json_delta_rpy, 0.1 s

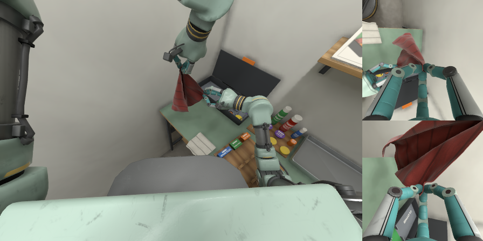R 538 -147 1054, 64 71 -27, 68 -38 62, 0, tips 0 -8 143, 6 6 143, -6 5 142. L 516 -33 1216, 39 21 -90, 27 90 33, 0, tips 0 9 145, 4 -5 144, -6 -3 144. Base. Head -3 56. Camera 97 -6 1491, 55 -3 -83, -5 -100 0

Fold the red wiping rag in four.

{"right": {"position": {"x": 1.0, "y": -1.4, "z": 1.7}, "rotation": {"roll": -1.9, "pitch": 0.4, "yaw": 1.2}, "grip": 0.13}, "left": {"position": {"x": -3.9, "y": 3.8, "z": -2.6}, "rotation": {"roll": 0.5, "pitch": 0.1, "yaw": -1.3}, "grip": 0.18}}
